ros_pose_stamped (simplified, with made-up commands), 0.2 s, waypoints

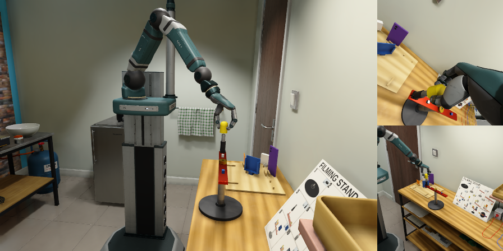R 348 483 300, 20 -6 -98, 26 96 -1, 24, tips 15 26 124, 24 65 126, 7 65 125. Base. Camera 1318 441 511, -97 -11 -21, -12 99 2
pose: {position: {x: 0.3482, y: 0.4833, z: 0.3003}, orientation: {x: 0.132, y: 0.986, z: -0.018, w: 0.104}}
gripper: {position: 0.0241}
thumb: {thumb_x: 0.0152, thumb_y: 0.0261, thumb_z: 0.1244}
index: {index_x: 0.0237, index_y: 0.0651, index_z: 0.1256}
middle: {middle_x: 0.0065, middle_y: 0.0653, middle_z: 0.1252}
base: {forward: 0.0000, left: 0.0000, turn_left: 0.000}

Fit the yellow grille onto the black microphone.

pose: {position: {x: 0.3482, y: 0.4835, z: 0.2972}, orientation: {x: 0.132, y: 0.985, z: -0.019, w: 0.105}}
gripper: {position: 0.0094}
thumb: {thumb_x: 0.0163, thumb_y: 0.0366, thumb_z: 0.1217}
index: {index_x: 0.0228, index_y: 0.0590, index_z: 0.1242}
middle: {middle_x: 0.0063, middle_y: 0.0613, middle_z: 0.1236}
